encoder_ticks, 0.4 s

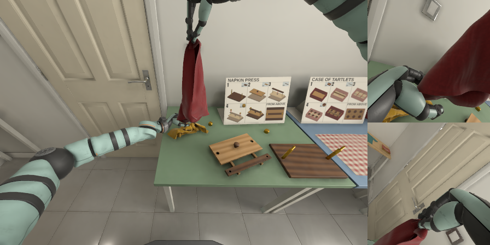R joints 115 54 -57 84 117 -75 41, 543 -19 524, 24 25 -94, 66 67 34, 0, tips 12 31 106, 20 39 105, 6 41 107. L joints 66 42 -67 83 40 -5 115, 612 -17 162, 1 -96 -28, -100 -1 0, 34, tips 13 -16 104, 20 -62 105, 5 -63 105. Torso joints 238. Base. Head 0 34. Camera 152 0 570, 74 0 -67, 0 -100 0
3359,2662,1394,3005,3374,1190,2512,0,12,31,106,20,39,105,6,41,107,2802,2524,1281,2997,2499,1995,3353,34,13,-16,104,20,-62,105,5,-63,105,238,0,0,2048,2049,2438

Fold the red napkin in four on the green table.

3359,2662,1394,3004,3374,1190,2512,0,13,44,102,18,35,103,5,35,104,2808,2526,1278,2998,2503,1995,3355,31,13,-19,104,20,-60,105,5,-61,105,238,0,0,2048,2049,2436
